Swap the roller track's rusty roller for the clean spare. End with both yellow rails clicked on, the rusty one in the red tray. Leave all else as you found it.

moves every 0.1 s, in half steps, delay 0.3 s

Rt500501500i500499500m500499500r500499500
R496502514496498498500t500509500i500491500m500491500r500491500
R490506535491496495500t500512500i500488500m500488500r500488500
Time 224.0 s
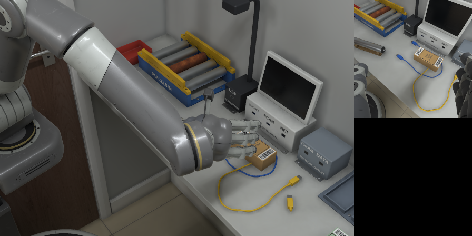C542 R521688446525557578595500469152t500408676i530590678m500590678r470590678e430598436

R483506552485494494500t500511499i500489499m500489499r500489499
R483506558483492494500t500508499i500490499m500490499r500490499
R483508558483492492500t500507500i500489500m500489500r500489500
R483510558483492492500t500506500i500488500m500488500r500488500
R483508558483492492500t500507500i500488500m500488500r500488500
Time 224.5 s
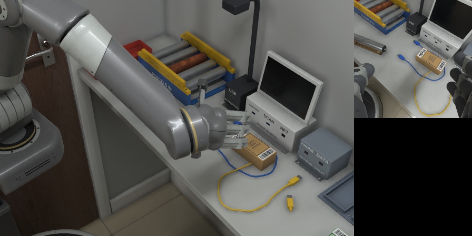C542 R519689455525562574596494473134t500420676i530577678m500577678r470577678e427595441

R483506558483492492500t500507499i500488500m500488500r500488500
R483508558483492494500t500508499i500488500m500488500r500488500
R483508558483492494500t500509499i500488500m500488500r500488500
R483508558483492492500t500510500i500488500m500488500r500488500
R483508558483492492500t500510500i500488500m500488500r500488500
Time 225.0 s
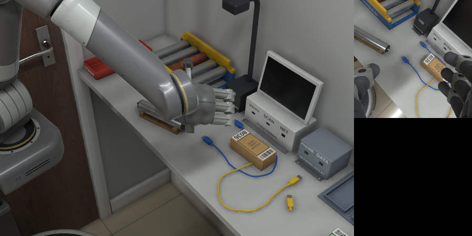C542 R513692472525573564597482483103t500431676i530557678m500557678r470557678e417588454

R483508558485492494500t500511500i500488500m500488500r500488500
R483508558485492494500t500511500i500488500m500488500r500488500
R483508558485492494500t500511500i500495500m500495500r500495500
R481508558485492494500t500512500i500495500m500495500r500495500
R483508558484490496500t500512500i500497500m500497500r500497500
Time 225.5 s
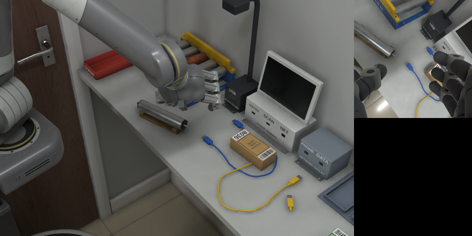C542 R509694487525580555596474493075t500443676i530541678m500541678r470541678e410586461

R483510556484490496500t500512500
R485510559486490496500t500504500i500497500m500497500r500497500
R483508558486490498500t500514497i500491498m500491498r500491498
R483508558486490498500t500503500i500499500m500499500r500499500
R483508558486488498500t500515497i500494499m500494499r500494499
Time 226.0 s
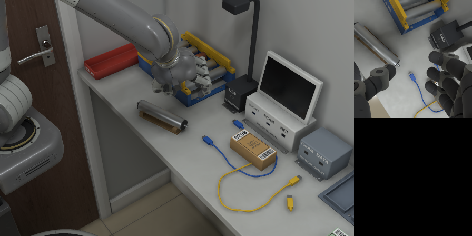C542 R504697502525586545595469506052t500459676i530535678m500535678r470535678e404585466

R483508558486488498500t500499501i500504501m500504501r500504501
R485510559486490498500
R485510559488490501500
R483508558488488501500
R483508556488488502500
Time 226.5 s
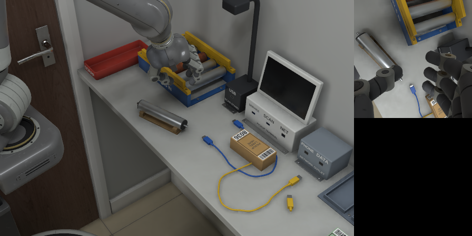C542 R500700519522591535593470520039t500468675i530531678m500531678r470531678e404585469

R483508558488488502500
R485510559488488502500
R485510559488488502500
R483510558488488502500
R483510558488488502500
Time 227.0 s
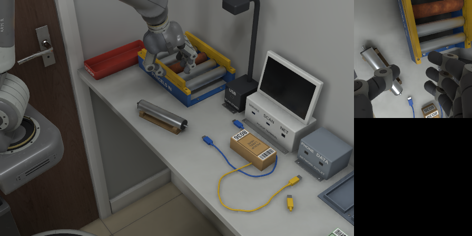C542 R495702535517595526591474533045t500465676i530533678m500533678r470533678e409586472

R485508559488488502500e542514519
R485508559488488502500e543516524
R485510557489488505500
R482510560489486505500
R483510556488488502500
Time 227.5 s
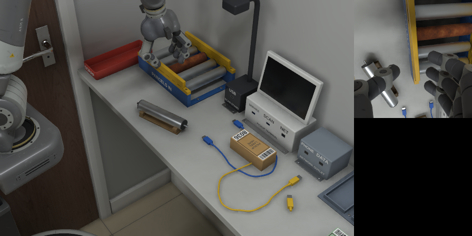C542 R490705551512598516587482546045t500465676i530533678m500533678r470533678e420589478

R483508552490488503500
R489506539494492501500
hold
R498500500500500500500
R500498498
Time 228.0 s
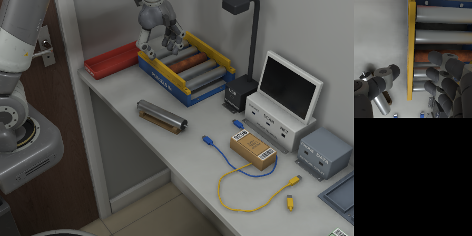C542 R486708566508600506581490558045t500465676i530533678m500533678r470533678e430594487

Ri500499500m500499500r500499500
R502512496t500509500i500491500m500491500r500491500
R503532490t500511500i500488500m500488500r500488500
R505544489t500501500i500499500m500499500r500499500
R505544491500498500500t500510497i500495498m500495498r500495498
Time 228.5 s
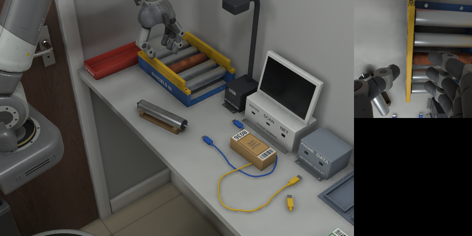C542 R486708567508600506581490558045t500465676i530533678m500533678r470533678e431595489

R503542494t500504500i500496500m500496500r500496500
R500538498t500510498i500494499m500494499r500494499
R500528500t500519493i500489497m500489497r500489497
Rt500500501i500499500m500499500r500499500
Rt500505499i500496500m500496500r500496500
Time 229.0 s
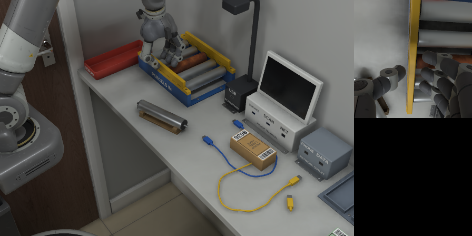C542 R487720564507600506580491559024t500476675i530523678m500523678r470523678e435598491

Rt500491504i500504502m500504502r500504502
Rt500494502i500498501m500498501r500498501
Ri500497501m500497501r500497501
hold
Ri500496500m500496500r500496500
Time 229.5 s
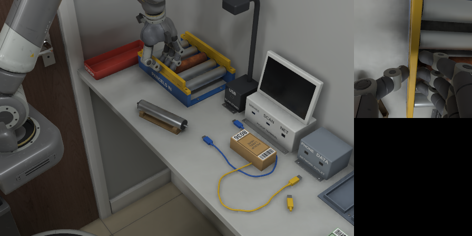C542 R487722564508600506580491559015t500480675i530519677m500519677r470519677e436599491

Ri500495500m500495500r500495500
Ri500495500m500495500r500495500
Ri500499500m500499500r500499500
Rt500509497i500496498m500496498r500496498
Rt500520492i500490495m500490495r500490495
Rt500531485i500484492m500484492r500484492
Rt500528485i500483492m500483492r500483492
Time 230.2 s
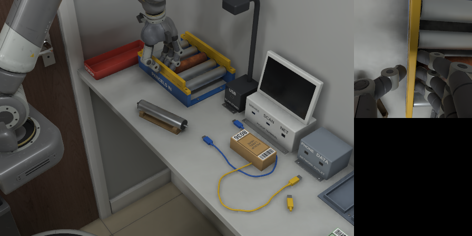C542 R487722564508600506580490559013t500476675i530513679m500513679r470513679e436599491

Rt500528485i500482492m500482492r500482492
Rt500527486
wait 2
R498488500
R496474498
R494452497
R491450493500496500500
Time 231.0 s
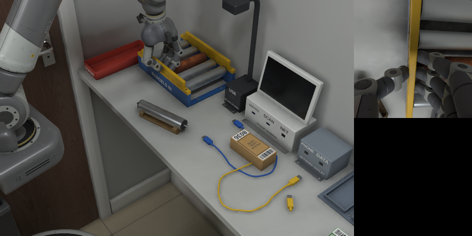C542 R487722564508600506580490559005t500483673i530512677m500512677r470512677e436599492

R472468478500482502500
R450490462498470502500
R440506450498466500500
R439520452500464500500
R454546462500472502500
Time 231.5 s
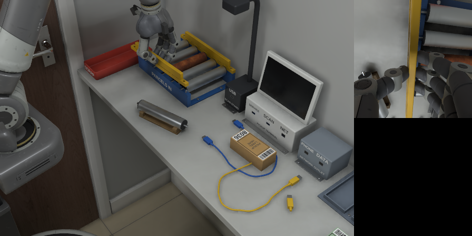C542 R482713561507600506575491566005t500483673i530512677m500512677r470511677e430594487

R471568476500482502500
R487578490
R494572497500498500500e546524516
R498552498
R500530498t500521490i500486494m500486494r500487494
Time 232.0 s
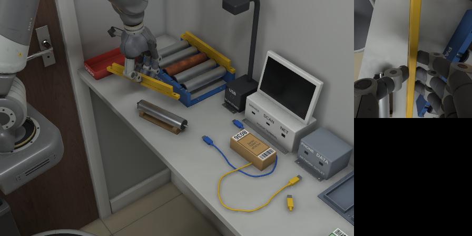C542 R470725551505600508556491582005t500483673i530512677m500512677r470511677e424591482

R500512500t500507497i500495498m500495498r500495498
Rt500499500i500501500m500501500r500501500
Rt500498500i500502500m500502500r500502500
Rt500497500i500503500m500503500r500503500
Rt500496500i500504500m500504500r500504500
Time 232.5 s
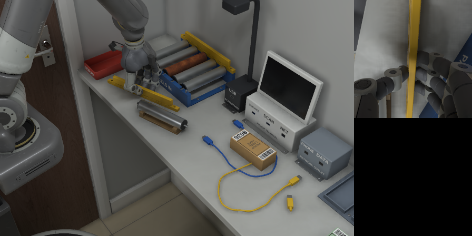C542 R470735551505600508556491583008t500481674i530512677m500512677r470512677e432595485

Rt500491501i500510500m500510500r500510500
Rt500493501
Rt500497502
hold
hold
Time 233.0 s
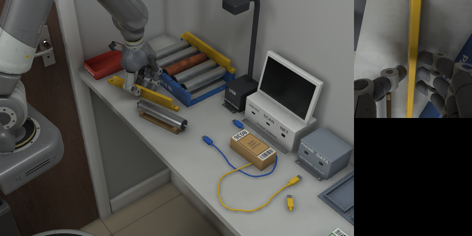C542 R469735551505600508556491583021t500475674i530520677m500519677r470519677e432595485

Rr500501501
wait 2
R500470500t500499500
R502442500500502500500
R501438504504512500500
R505448509508524503500
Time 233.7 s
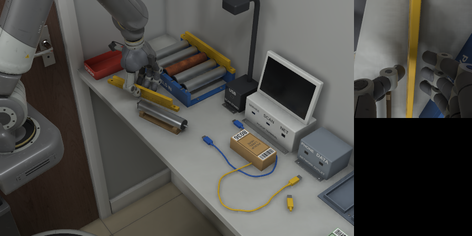C542 R469735551505600508556491583027t500474676i530524678m500524678r470525678e432595485

R509462511512536503500
R513474512514542504500
R512482514516546504500
R512488516516548502500
R512490516516548502500
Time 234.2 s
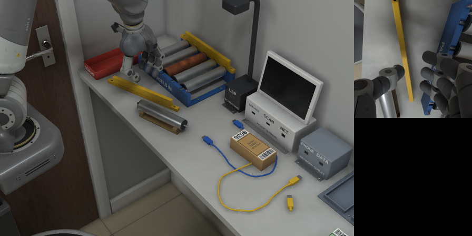C542 R471720553506599513572486568028t500473676i530524678m500524678r470525678e423590481

R510490515516548502500i500501501m500501501
R510492515516548502500
R512494518518548504500i500501500
R512492518518548504500
R512492516516550502500
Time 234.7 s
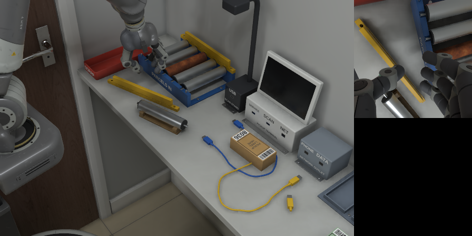C542 R474717557512596524595481526028t500473676i530525678m500525678r470525678e418589480

R510492515516550502500
R508494517516548502500
R510494517516548502500
R512492518516548502500r500501499
R512490518516550502500
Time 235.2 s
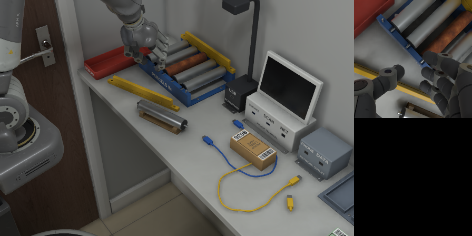C542 R478715562522592531596485477029t500473676i530525678m500525679r470525678e414588482

R512492518518550502500r500501500
R510496517516548502500
R512500518514544502500
R516514518512534501500
R516528514508520501500
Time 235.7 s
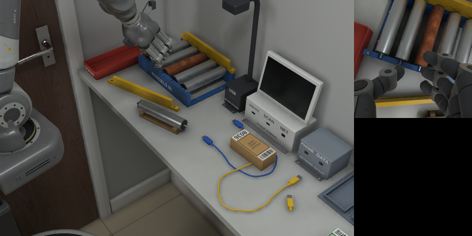C542 R481713567535588531575494434029t500473676i530525678m500525679r470525678e410588486

R511522507502510500500
R504506502
hold
hold
R506516503
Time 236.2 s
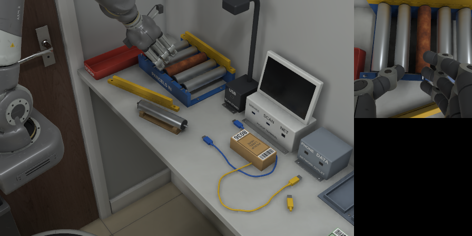C542 R485717571540587529558500419029t500473676i530525678m500525679r470526678e410590495

R509528505
R509528505502498500500
R506520503
R508510503
R513500510
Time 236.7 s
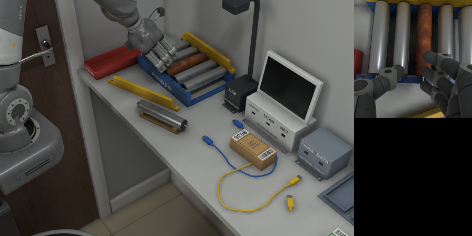C542 R486721572540587529559500419029t500473676i530525678m500525679r470526678e412591497

R513494508
R509484505500500498500
R509478505r500502501
R509478507r500503501
R512486501
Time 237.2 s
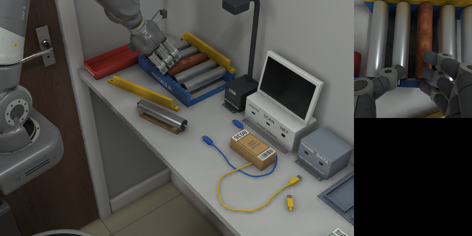C542 R487722572540587529559500419029t500473676i530525678m500525679r470524677e414592499

R514496498
R517500496r500503502e511500491
R515500496r500504502
R512502498
R508506503r500504502
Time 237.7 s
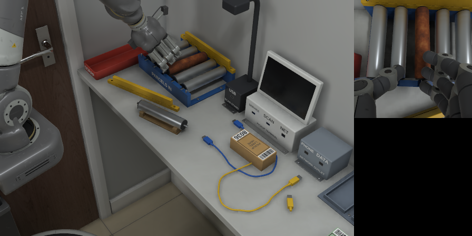C542 R488719571540587528558500419029t500473676i530525678m500525679r470524677e414591497

R503506504
R498504500
R497500496
R495498495
R500482500496500503500r500499499
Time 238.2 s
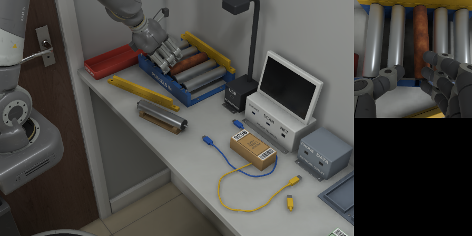C542 R489720570540587529558500419029t500473676i530525678m500525679r470526678e415591496

R510472503487500508500r500498499
R521482507474500515500r500498499
R527498511465500524500t500499500i500501500m500501499e542530552
R528506516460500527500e545544576
R526508517458500527500m500501500e548556585
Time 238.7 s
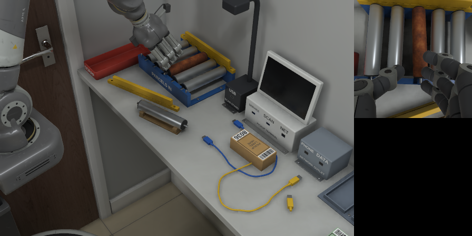C542 R490716569537590523559496419029t500473676i530525678m500525679r470527679e415591494

R525508513461500525500
R525508511465500522500
R517506506476500513500
R506502503489500505500
hold
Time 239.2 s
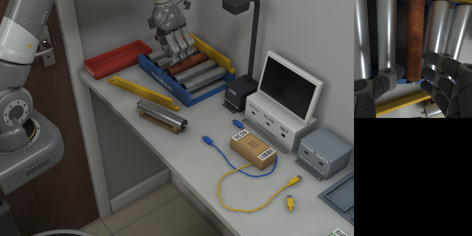C542 R497718572514598488561482423031t500472676i530526678m500526678r470526678e428603512

R498500498500500500500
hold
R500514498
R500528496
R503534494
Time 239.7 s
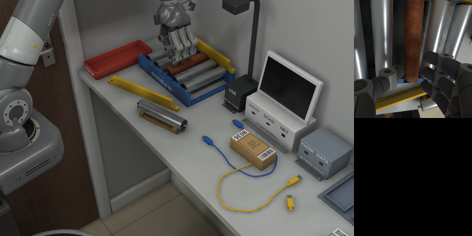C542 R498718573509598480562479425031t500472676i530526678m500526678r470526678e432610518

R502530496
R500524496
R500522496
R502516496
hold
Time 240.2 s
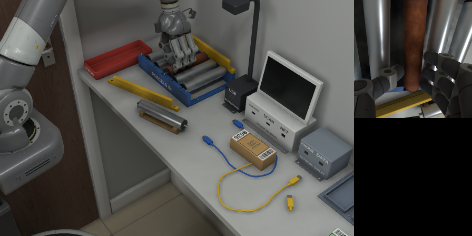C542 R498725572509598480562478425031t500472676i530526678m500526678r470526678e434612520

Rt500508497i500496499m500496499r500496499
Rt500522492i500489497m500489497r500489497
Rt500533485i500483494m500482494r500483494
Rt500534484i500483494m500481494r500481494
Ri500483494
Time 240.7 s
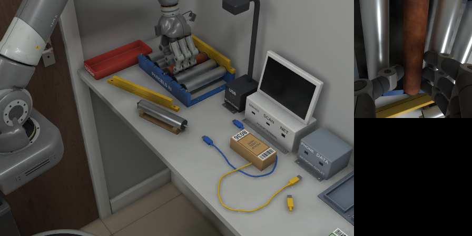C542 R498727571510597480562478425029t500473675i530525678m500525678r470525678e434613520

hold
hold
R502496500503504508500
R502488502504506517500
R502482502507508521500
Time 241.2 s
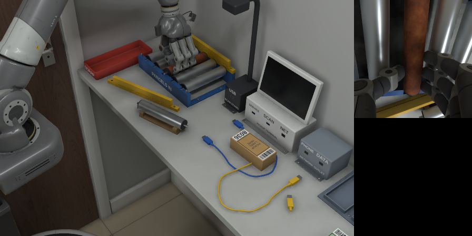C542 R498727572509597480562478425026t500475675i530524677m500524678r470524677e434613520

R500484504511510522500
R498490502508508515500
R496496498
R494500497
R495502495502500498500
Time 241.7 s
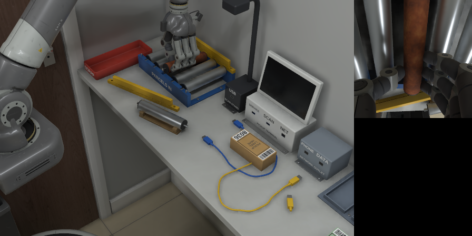C542 R498724572492599486559494420026t500475675i530524677m500524678r470525678e441615517

R497504496502500496500
R498504498503502494500t500525490i500487496m500486495r500485495
Rt500509498i500496499m500495499r500495499
R498504498t500499500i500501500m500501500r500501500
R498504498500500500500t500498500i500502500m500502500r500502500
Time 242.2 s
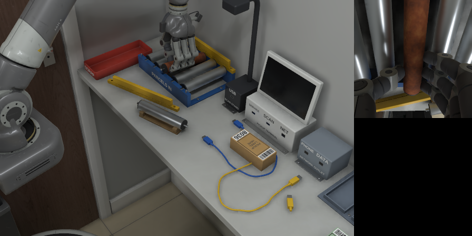C542 R497725572494599488559494419027t500474675i530524677m500524678r470524678e440613516

Ri500502500m500502500r500502500
hold
R500504500
R502504500
R504504500500498500500t500501499
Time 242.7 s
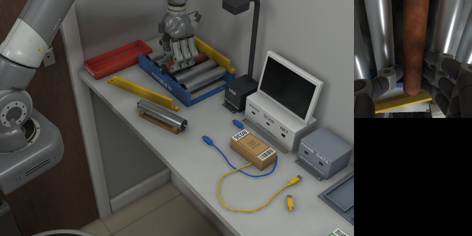C542 R497725572494599488559494419032t500471675i530527677m500527678r470527678e439612516

R504504500
hold
hold
Rt500498501i500497501m500496500r500496500
Ri500496500m500495500r500495500
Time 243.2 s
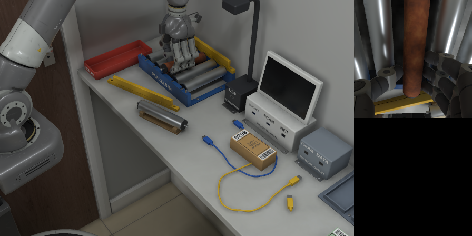C542 R497726572494599488559494420033t500471675i530527678m500527678r470527678e439613516

Rt500498501i500496500m500495500r500495500
Rt500500501i500499500m500499500r500499500
Rt500513496i500494498m500494498r500495498
Rt500527490i500488496m500488495r500488495
R500500500t500535484i500482493m500482493r500482493
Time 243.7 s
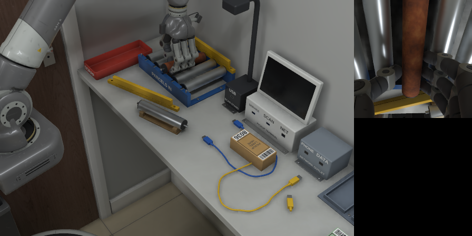C542 R497726572495599488559494420032t500469676i530525678m500524678r470524678e440613516

R498494498498500504500t500533485m500482493
R496490498495500505500t500533485i500481493m500481493r500481493
R491492493
R485494488498500502500
R485488488
R491480493502500500500
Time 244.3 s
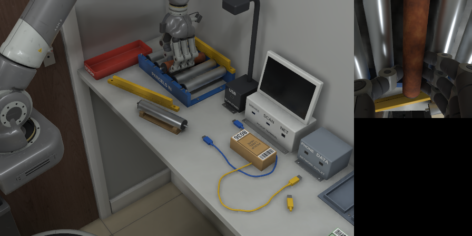C542 R497725571492599487560494420028t500473675i530524678m500524678r470524678e440614517

R492466497502500496500
R496450498505500495500
R498440500505500495500
R500444498505500495500
R500466500502500496500
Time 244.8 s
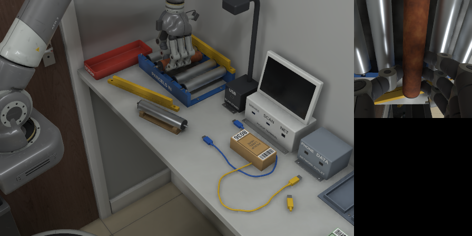C542 R494721569492599487559494420028t500472675i530524678m500524678r470524678e437610514

hold
hold
hold
R473498507513500492500
R443500517524500483500
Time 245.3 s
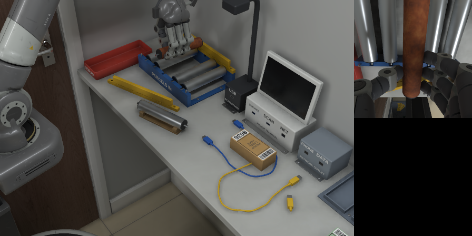C542 R494710569496599490559494420028t500472675i530524678m500524678r470524678e432604510

R416496524531500480500
R401500532532500482500
R395500535524500489500
R394500539510500497500
R398502542495498509500
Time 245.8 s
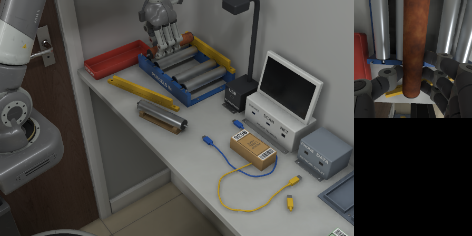C542 R480710574508599508559502419028t500473675i530524678m500524678r470524678e418594500

R404504541481498522500
R421504537472498529500e529532560
R436506530466498530500
R453506524468500528500
R461506521473500525500
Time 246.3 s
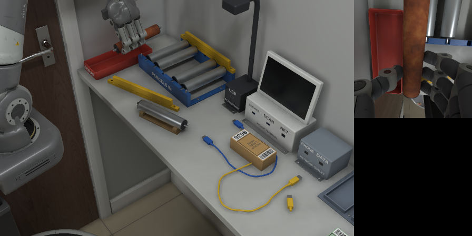C542 R455711584503600509559505420028t500473675i530524678m500524678r470524678e412593502

R478502511484500516500
R494500503
hold
hold
R502528500498498498500
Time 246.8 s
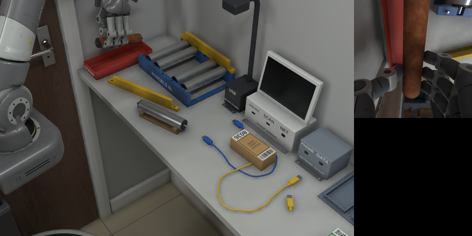C542 R441713589481597483559498420028t500472675i530524678m500524678r470524678e420604518

R502556498497498496500
R502564498499498496500
R502558498
R500542498500500498500
R500528500t500525490i500486496m500485495r500486496
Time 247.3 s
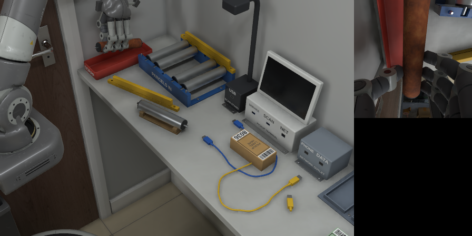C542 R442721589482597481560496420028t500472675i530524678m500524678r470524678e421607522

R500512500t500509498i500495499m500495499r500495499
Rt500499500i500501500m500501500r500501500
Rt500499500i500501500m500501500r500501500
Ri500501500
hold
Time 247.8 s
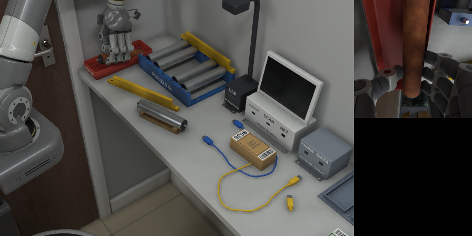C542 R442729589484597481560495420029t500472675i530524678m500524678r470524678e422609524

hold
R500470500
R500440498
R503420494502502498500i500502500m500502499r500502499
R506420487504506497500t500499500i500503500m500504500r500503500
R516436468513518490500
